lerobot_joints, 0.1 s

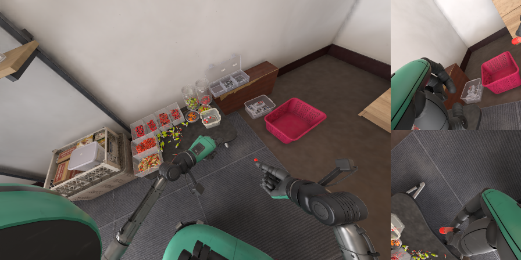R joints 13 12 -22 124 21 -72 140, 480 -10 214, 46 83 -31, -5 -32 -95, 0, tips 15 38 124, 16 57 125, 6 45 63, -10 42 56, -22 41 51. L joints -3 14 -2 123 47 -27 -38, 503 147 203, 44 -24 -87, -79 36 -50, 8, tips 17 -31 106, 18 -64 108, 7 -44 74, -10 -40 66, -21 -39 60. Torso joints 8. Camera 295 39 711, 43 38 -82, 37 -90 -22
{"right_j1.pos": 12.6, "right_j2.pos": 12.4, "right_j3.pos": -22.3, "right_j4.pos": 124.3, "right_j5.pos": 21.4, "right_j6.pos": -72.0, "right_j7.pos": 140.2, "right_grip.pos": 0, "right_thumb_x.pos": 15.1, "right_thumb_y.pos": 37.5, "right_thumb_z.pos": 124.2, "right_index_x.pos": 15.9, "right_index_y.pos": 57.4, "right_index_z.pos": 125.2, "right_middle_x.pos": 6.4, "right_middle_y.pos": 45.4, "right_middle_z.pos": 62.6, "right_ring_x.pos": -9.8, "right_ring_y.pos": 42.3, "right_ring_z.pos": 56.1, "right_little_x.pos": -21.7, "right_little_y.pos": 41.3, "right_little_z.pos": 50.9, "left_j1.pos": -3.3, "left_j2.pos": 13.9, "left_j3.pos": -1.7, "left_j4.pos": 123.3, "left_j5.pos": 47.0, "left_j6.pos": -27.4, "left_j7.pos": -38.1, "left_grip.pos": 8, "left_thumb_x.pos": 17.4, "left_thumb_y.pos": -30.7, "left_thumb_z.pos": 106.1, "left_index_x.pos": 17.8, "left_index_y.pos": -63.6, "left_index_z.pos": 107.9, "left_middle_x.pos": 6.5, "left_middle_y.pos": -43.7, "left_middle_z.pos": 74.2, "left_ring_x.pos": -9.6, "left_ring_y.pos": -40.4, "left_ring_z.pos": 65.7, "left_little_x.pos": -21.1, "left_little_y.pos": -39.1, "left_little_z.pos": 59.6, "t1.pos": 8.3}

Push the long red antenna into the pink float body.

{"right_j1.pos": 13.1, "right_j2.pos": 12.5, "right_j3.pos": -22.4, "right_j4.pos": 124.1, "right_j5.pos": 22.9, "right_j6.pos": -71.0, "right_j7.pos": 139.0, "right_grip.pos": 0, "right_thumb_x.pos": 16.8, "right_thumb_y.pos": 48.6, "right_thumb_z.pos": 120.3, "right_index_x.pos": 17.8, "right_index_y.pos": 47.0, "right_index_z.pos": 121.7, "right_middle_x.pos": 6.4, "right_middle_y.pos": 45.5, "right_middle_z.pos": 62.6, "right_ring_x.pos": -9.9, "right_ring_y.pos": 42.5, "right_ring_z.pos": 55.9, "right_little_x.pos": -21.4, "right_little_y.pos": 41.4, "right_little_z.pos": 50.9, "left_j1.pos": -5.4, "left_j2.pos": 12.8, "left_j3.pos": 3.4, "left_j4.pos": 122.5, "left_j5.pos": 41.6, "left_j6.pos": -30.0, "left_j7.pos": -29.2, "left_grip.pos": 8, "left_thumb_x.pos": 17.3, "left_thumb_y.pos": -29.8, "left_thumb_z.pos": 106.2, "left_index_x.pos": 17.9, "left_index_y.pos": -63.2, "left_index_z.pos": 107.9, "left_middle_x.pos": 6.5, "left_middle_y.pos": -43.8, "left_middle_z.pos": 73.9, "left_ring_x.pos": -9.7, "left_ring_y.pos": -40.4, "left_ring_z.pos": 65.4, "left_little_x.pos": -20.9, "left_little_y.pos": -39.0, "left_little_z.pos": 59.5, "t1.pos": 8.4}
